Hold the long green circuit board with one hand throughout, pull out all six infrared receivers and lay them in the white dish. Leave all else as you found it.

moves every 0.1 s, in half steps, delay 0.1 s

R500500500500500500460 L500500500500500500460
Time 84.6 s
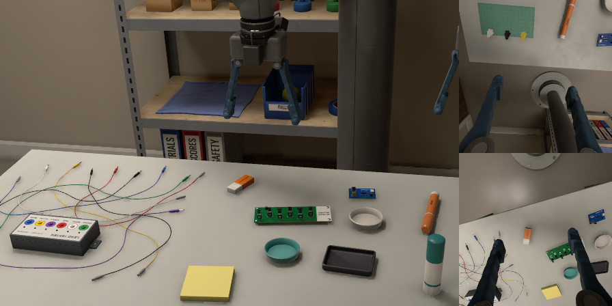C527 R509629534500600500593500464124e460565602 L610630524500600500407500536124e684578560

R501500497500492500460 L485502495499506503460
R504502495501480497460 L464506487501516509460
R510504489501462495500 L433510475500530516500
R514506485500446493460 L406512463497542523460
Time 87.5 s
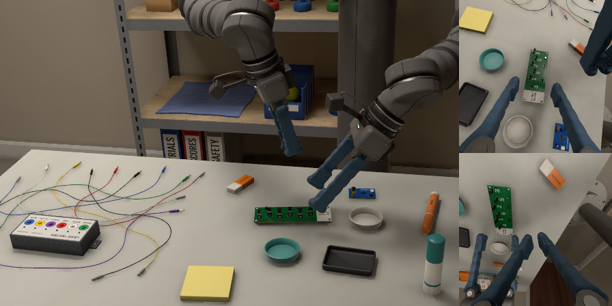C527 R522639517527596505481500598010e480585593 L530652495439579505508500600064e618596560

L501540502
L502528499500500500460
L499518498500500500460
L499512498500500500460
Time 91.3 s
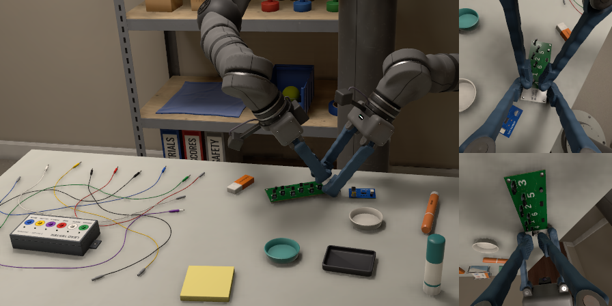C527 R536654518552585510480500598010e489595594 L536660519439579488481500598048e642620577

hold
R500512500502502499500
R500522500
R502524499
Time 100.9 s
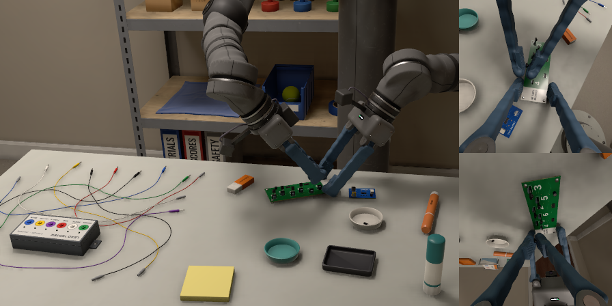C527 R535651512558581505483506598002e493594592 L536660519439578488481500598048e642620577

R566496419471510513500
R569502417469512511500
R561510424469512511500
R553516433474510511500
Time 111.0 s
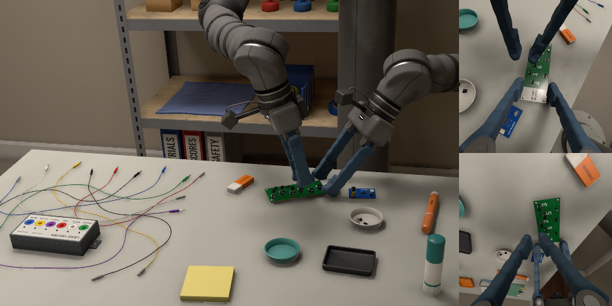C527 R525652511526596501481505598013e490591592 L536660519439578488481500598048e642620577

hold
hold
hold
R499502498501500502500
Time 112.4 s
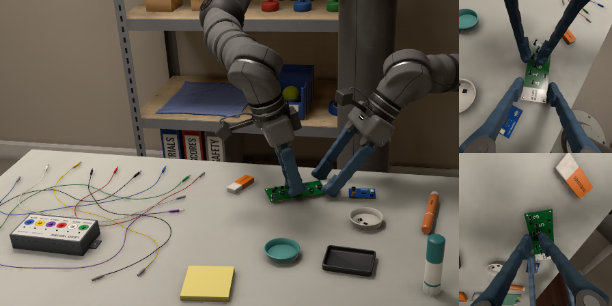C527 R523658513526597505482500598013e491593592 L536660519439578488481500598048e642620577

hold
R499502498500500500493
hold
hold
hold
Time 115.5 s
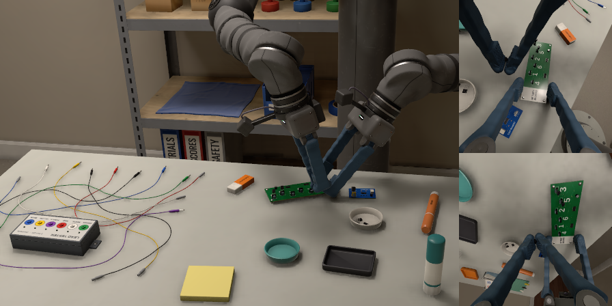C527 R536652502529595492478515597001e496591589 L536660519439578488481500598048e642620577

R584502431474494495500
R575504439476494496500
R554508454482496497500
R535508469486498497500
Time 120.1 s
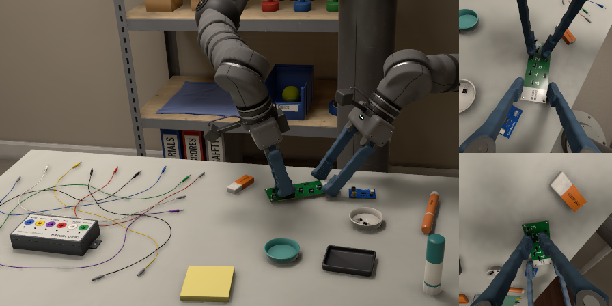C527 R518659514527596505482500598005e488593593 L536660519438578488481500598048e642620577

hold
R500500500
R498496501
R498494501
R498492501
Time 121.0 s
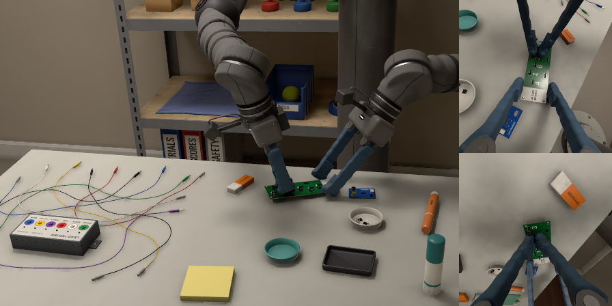C527 R518658514527596505482500598003e488593593 L536660520438578488482500598048e642620578

R497496499
hold
hold
L502534499
L502538499
L502540499
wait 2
R497498499491500505500
R497498499486500511500
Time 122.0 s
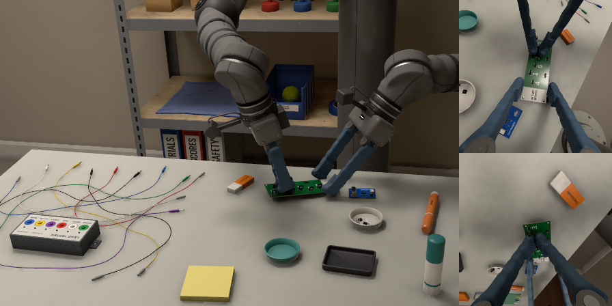C527 R518657514527596505482500598003e487593594 L536660520438578489482500598048e642620577

R497498499493500511500
R499498498507500508500
R499500498517500506500
R499502498519500505500
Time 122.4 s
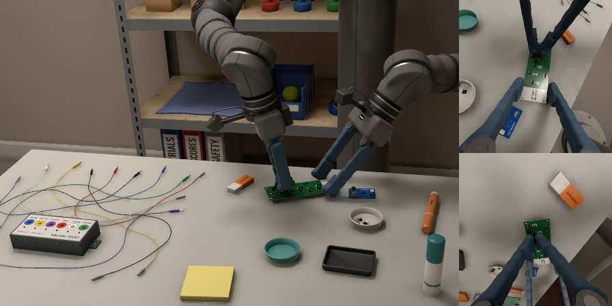C527 R518657515521598501482503598002e486594595 L536660520438578488482500598048e642620577

R499500498508500502500
R499502498495500499500
R497502499
hold
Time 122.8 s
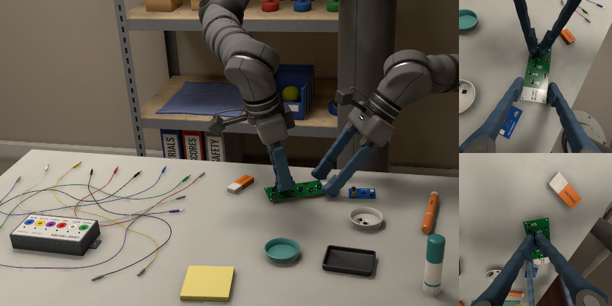C527 R518656514520598507482497598002e490591592 L536660520438578488482500598048e642620577

R501500497497500499500
hold
hold
hold
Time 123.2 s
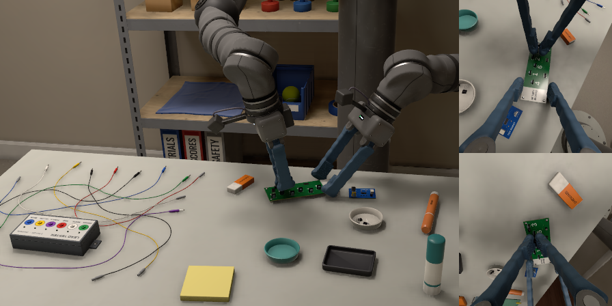C527 R518656515521598504482500598002e488593593 L536660520438578488482500598048e642620577

R502492496499500498500 L503534501
R511484491496498498500 L503530501
R531478474489498497500 L503528501
R557482459483496494500
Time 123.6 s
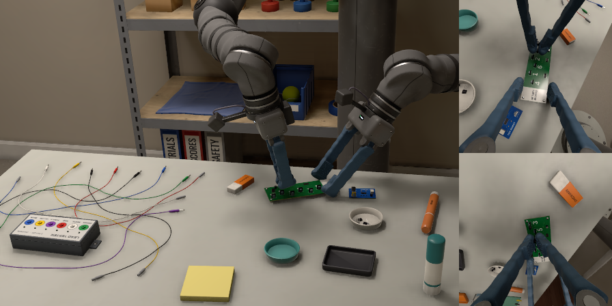C527 R519655514522598503481501598002e487592594 L536660520438578488482500598048e642620577

R580488443479494492500
R593494433475492489500
R600498426473492490500
R600500426473494490500
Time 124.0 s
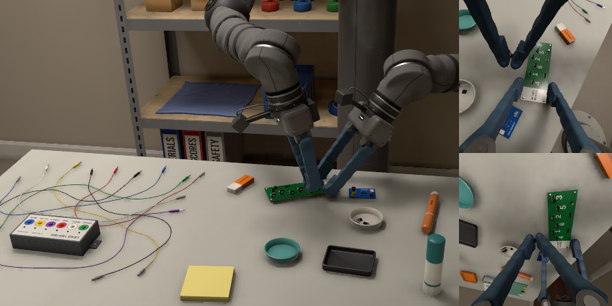C527 R535653502527596489477517596002e496592590 L536660520438578488482500598048e642620577

R594502432473494490500
R582504439476494491500
R561506454481496492500
R542506468488498496500
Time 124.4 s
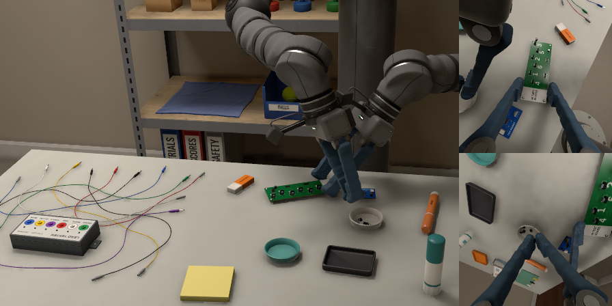C527 R550653491533592478475531592002e507591586 L536660520438578488482500598048e642620577

R520506483492500498500
hold
hold
hold
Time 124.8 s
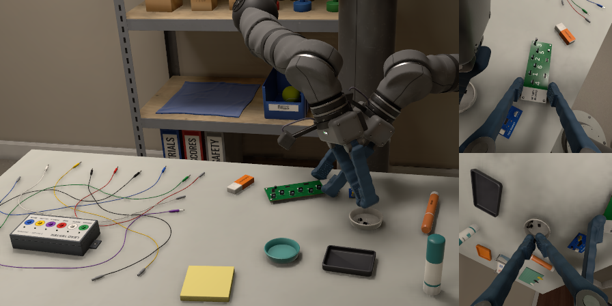C527 R553654489534591475475534591002e509591586 L536660520438578488482500598048e642620577

R501508497
R501516495
R503520493
R501518495
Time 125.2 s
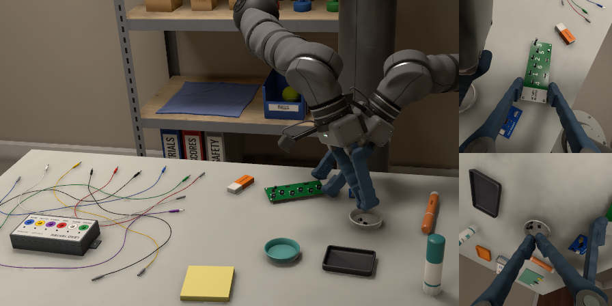C527 R553655489534591475475534591002e509592586 L536660520438578488482500598048e642620577

R501514497
R499508498500500500507
R500502500
R500496500
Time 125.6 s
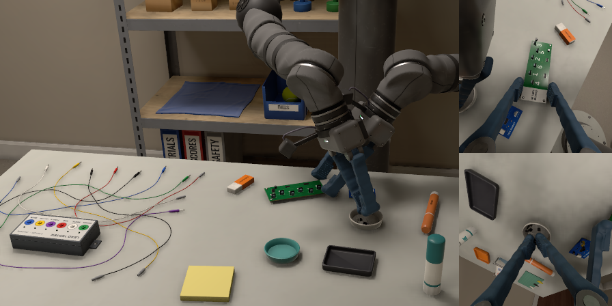C527 R553657488534591475475534591002e511591586 L536660520438578488482500598048e642620577

R498490501502500499500
R494484501504500500500
R479472508508502502500
R462462518512504504500
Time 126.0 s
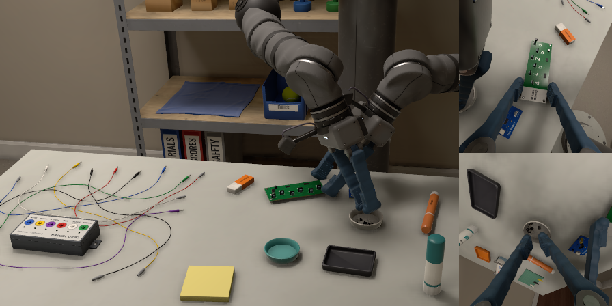C527 R553655489534591476475533591013e510591585 L536660520438578488482500598048e642620577

R436470534516504504500
R414484547521504504500
R398498556524504504500
R393502559525506506500e435496516
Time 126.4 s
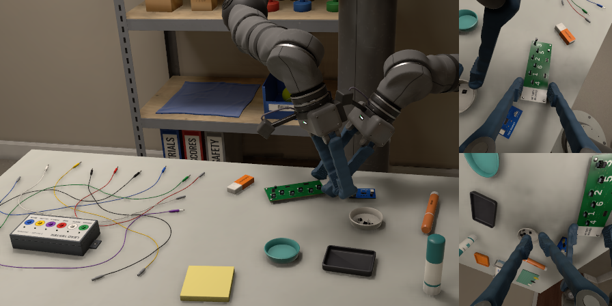C527 R539650497530594485478522595013e500590587 L536660520438578488482500598048e642620577

R392502560525506506500
R395504558525506506500
R406514554524504504500
R424524544521504504500
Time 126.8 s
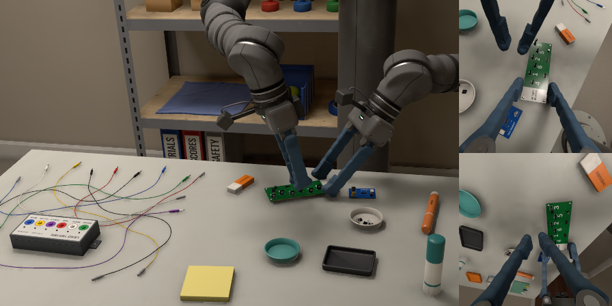C527 R522650506527596496480510598013e492590590 L536660520438578488482500598048e642620577

R446528530515502502500
R469524519510500501500
R485516509505500501500
hold
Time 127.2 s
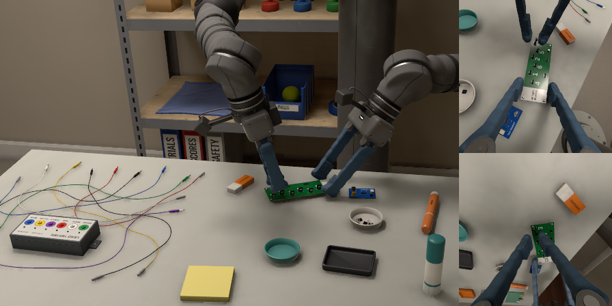C527 R513654511526596504482501598013e488590592 L536660520438578488482500598048e642620577

hold
hold
hold
R500512500
R502522499500502500500
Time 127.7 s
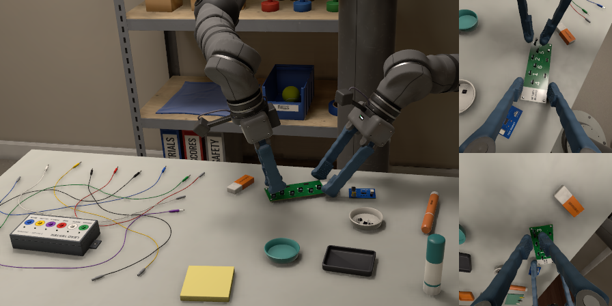C527 R513655512525597504482500598013e488590592 L536660520438578488482500598048e642620577

R503524501
R502518499
L503530501
L503534501
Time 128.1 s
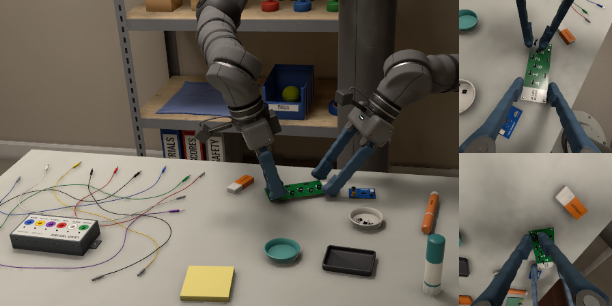C527 R513658512525597504483500598013e489591592 L536660520438578488482500598048e642620577

hold
R500502500502500499493
hold
hold
hold
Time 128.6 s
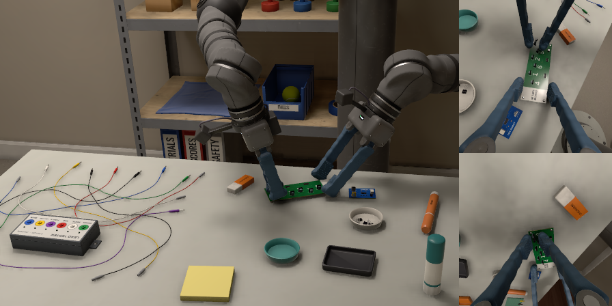C527 R513659512526596505483500598013e489591592 L536660520438578488482500598048e642620577

hold
hold
hold
R499500498
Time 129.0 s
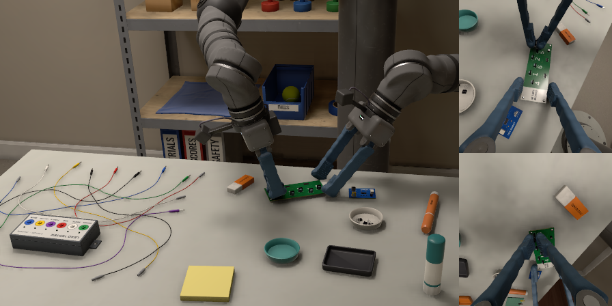C527 R513658512526596505483500598003e489591592 L536660520438578488482500598048e642620577

R499498498
R497494499
R498492501
R498490501
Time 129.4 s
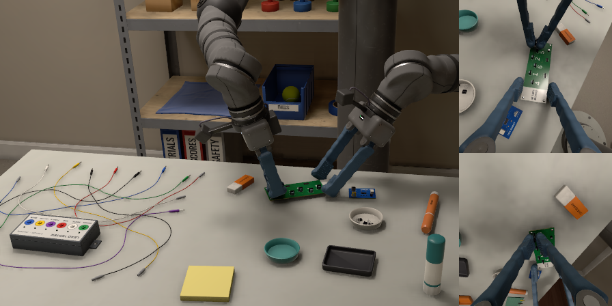C527 R514658512526596505483500598003e489591592 L536660520438577488482500598048e642620578

R497490499
hold
R499496498
hold
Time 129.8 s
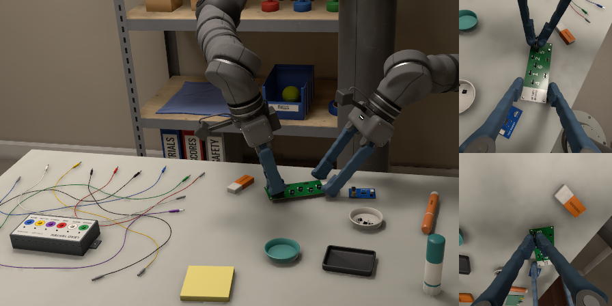C527 R513656512526596505483500598003e489590592 L536660520438578488482500598048e642620577

hold
hold
hold
hold
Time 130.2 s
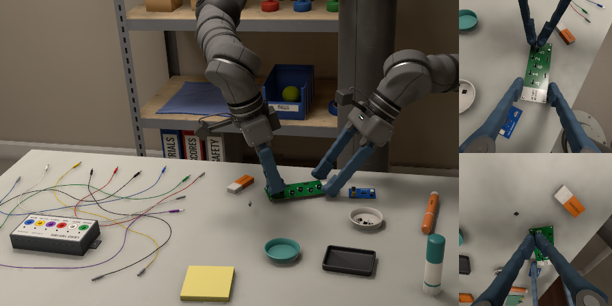C527 R513656512526596505483500598002e489590592 L536660520438578488482500598048e642620577

hold
hold
hold
hold
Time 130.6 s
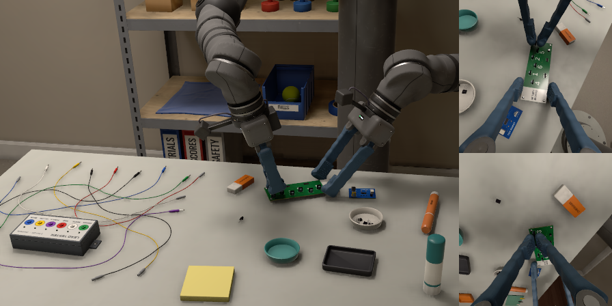C527 R513656512526596505483500598002e489590592 L536660520438578488482500598048e642620577

R494498494495492503511 L503522501
R487496487491480508500 L503510501
R475496478486466511500 L503508501
R470496469480454514500
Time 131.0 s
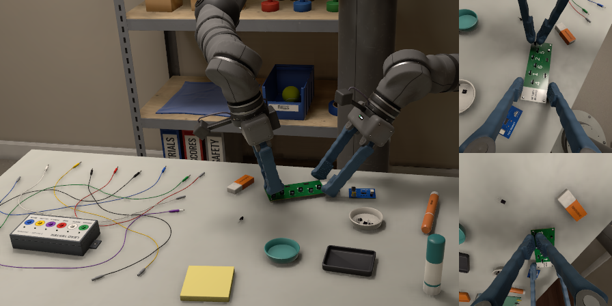C527 R512656511523597503475503597002e488590592 L536660520439578488481500598048e642620577

R462498464478446518500
R460500461479442520500
R460500461480442521500
R460500461481440523500
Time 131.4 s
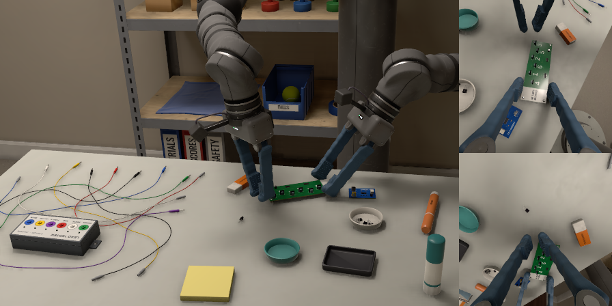C527 R506655504513599497445510583013e490588590 L536660519439578488481500598048e642620577

R460500461482440525500
R460500461485442525500
R465502465488448523500
R471504471491456520500
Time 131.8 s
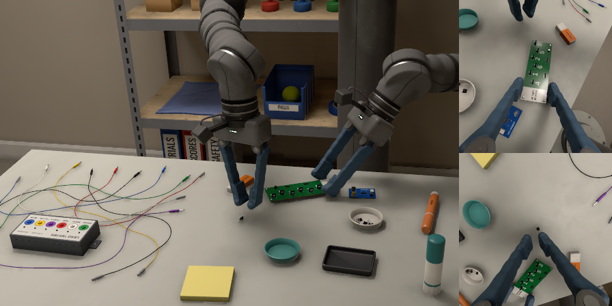C527 R498656497499599489416505553013e492584587 L536660519439578488481500598048e642620577

R480504479493468516500
R487504487495482510500
R494502494498492504500
hold
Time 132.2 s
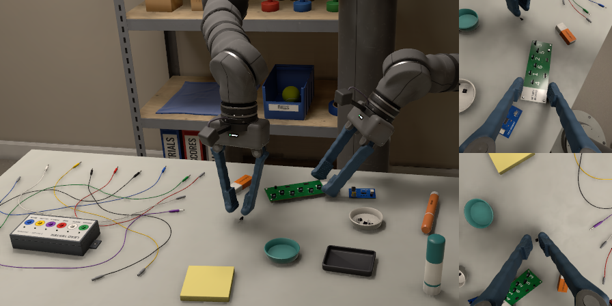C527 R495656494494599486409500540013e493584586 L536660519439578488481500598048e642620577

hold
hold
R490504495497500502500
R479508489493500504500
R475514489491500505500
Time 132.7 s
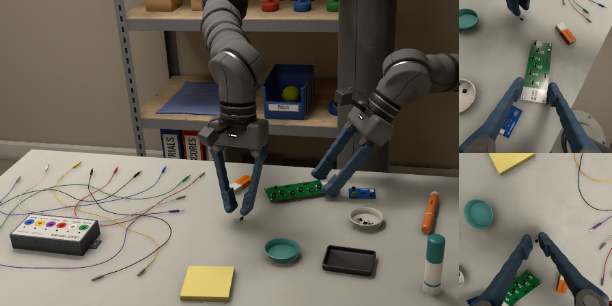C527 R494656494494599485408500540013e493584587 L536660519439578488481500598048e642620577

R478518490490500503500
R487518494
R495514496
R499510498498500501500
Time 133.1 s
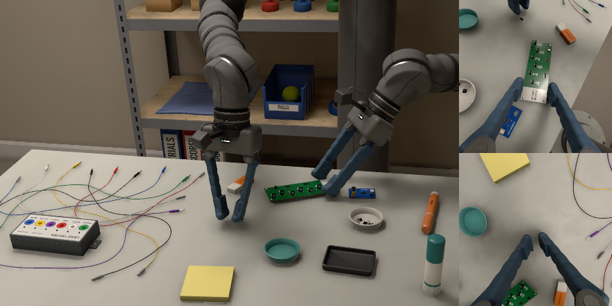C527 R490659492492598480408500540013e491585588 L536660519439578488481500598048e642620577

R500510500
R500508500
R500508500
hold
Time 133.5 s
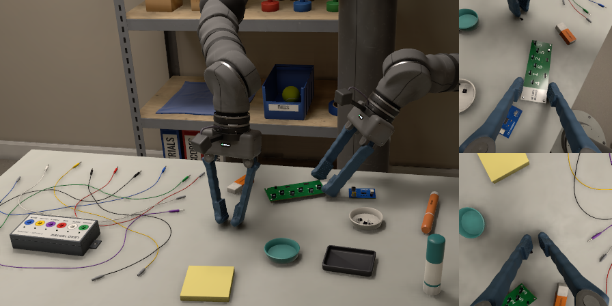C527 R490661492491598480408500540013e492586588 L536660519439578488481500598048e642620577

hold
R500498500
R500496500
R500490500502500499500
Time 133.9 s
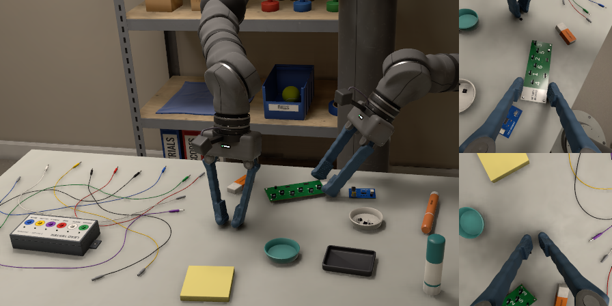C527 R490661492491598480408500540013e492586588 L536660519439578488481500598048e642620577

R503486501503500498500
R512484504506500499500
R520486509508500498500
R523490512508500498500
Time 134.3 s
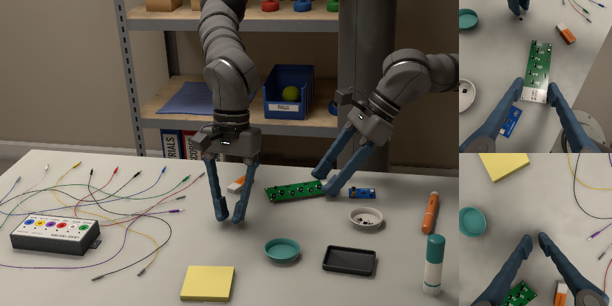C527 R491659493492598481408500540013e492585587 L536660519439578488481500598048e642620577

R521494511507500496500
R514498508
hold
hold
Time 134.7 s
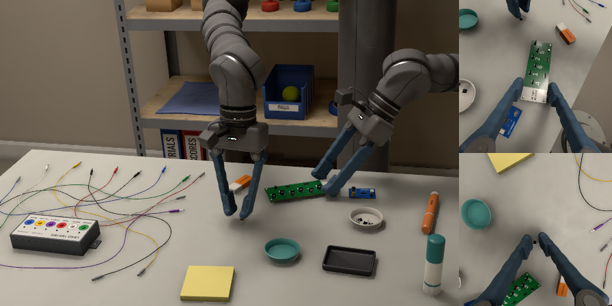C527 R495658494494599485408500540013e493585587 L536660519439578488481500598048e642620577

hold
R502510499500506500500
R502518499500512500500
R502524499501516502500
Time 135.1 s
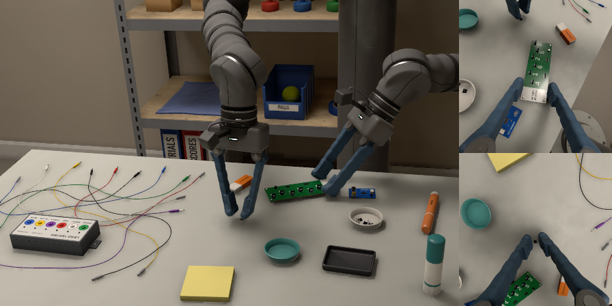C527 R495659494494599486409500541013e494585587 L536660519439578488481500598048e642620577

R502522499500514500500
R500518500500512500500
R500512500500508500500
R500510500
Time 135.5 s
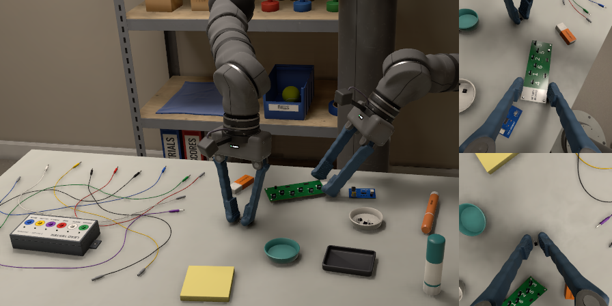C527 R495662494493599486413500549013e497585586 L536660520439578488481500598048e642620577

R500510500500502500494
hold
hold
hold
hold
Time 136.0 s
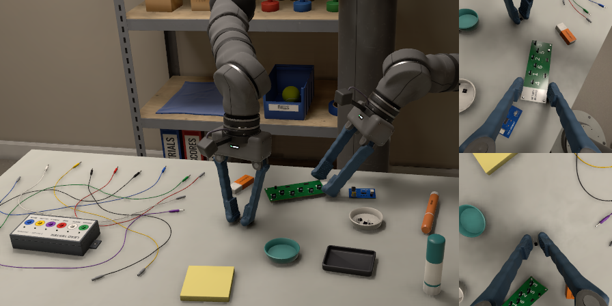C527 R495662494492599487413500550013e497584585 L536660520439578488481500598048e642620577

R500508500500500500497
R500508500500500500500
hold
hold
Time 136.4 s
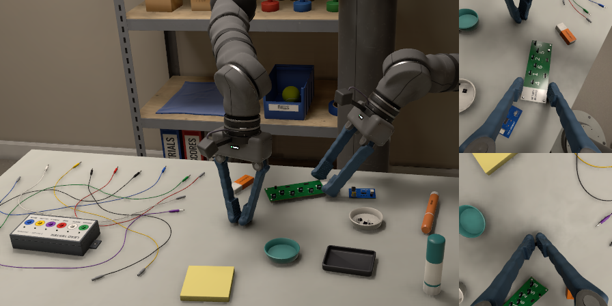C527 R495662494492599487413500550004e498584585 L536660520439578488481500598048e642620577

R500504500
R500500500
R500490500
R500480500
R500466500
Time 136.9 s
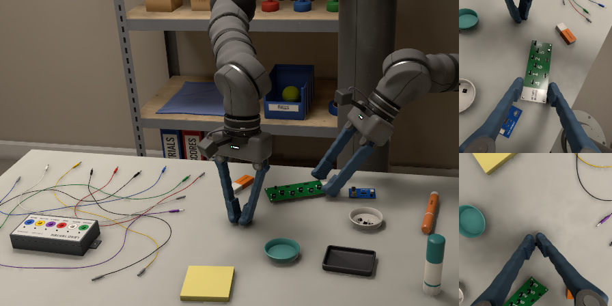C527 R495661494492599487414500550004e497584586 L536660520439578488481500598048e642620577

R500462500
R500470500
hold
hold
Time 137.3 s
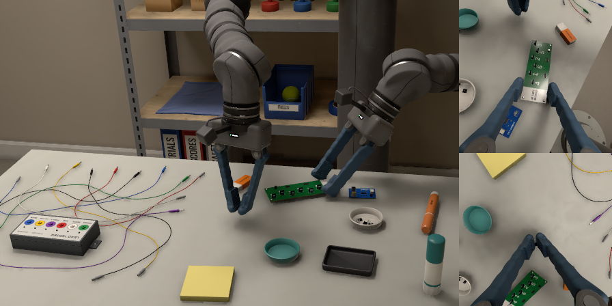C527 R495656494492599486413500550004e494584586 L536660520439578488481500598048e642620577

hold
R509494499499500498500
R520486498
R546484496497500495500e500498500
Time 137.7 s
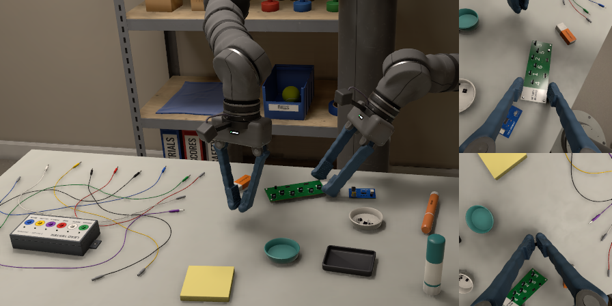C527 R496655494493599486413501550004e494584586 L536660520439578488481500598048e642620577

R574488491495500491500
R600494489494500490500
R618498487495500487500
R627500487493500485500
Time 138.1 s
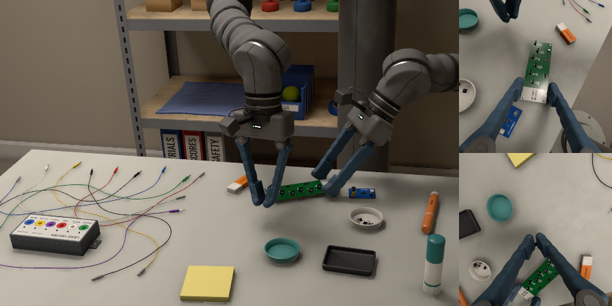C527 R509653493497599483414506550004e496584586 L536660520439578488481500598048e642620577

R629500486493500485500
R626500485492500486500
R626500485492500486500
R616504487492500486500
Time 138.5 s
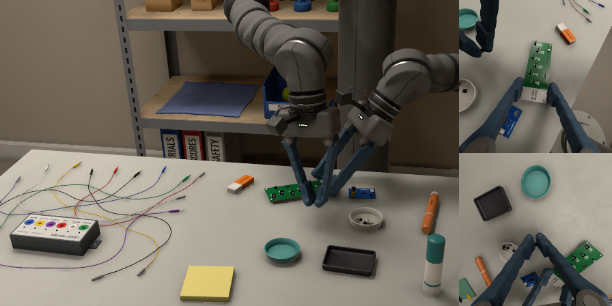C527 R532652490505598479415516550004e505586584 L536660520439578488481500598048e642620577

R602510488493500488500
R574512491495500491500
R550512493496500493500
R524508497
